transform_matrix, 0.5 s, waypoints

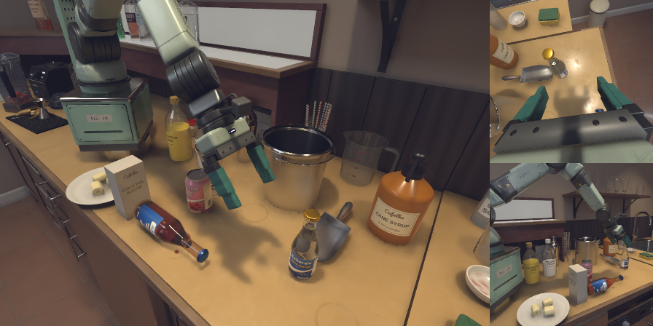R 426 -561 199, 43 -43 -79, -70 -72 1, 94. Camera 373 -945 488, 9 85 -52, 100 -9 2
matrix: 0.572 -0.696 0.434 0.426 -0.544 -0.718 -0.434 -0.561 0.614 0.012 -0.789 0.199; gripper: 0.094

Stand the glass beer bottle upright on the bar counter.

matrix: 0.583 -0.700 0.413 0.303 -0.570 -0.714 -0.406 -0.538 0.579 0.002 -0.815 0.117
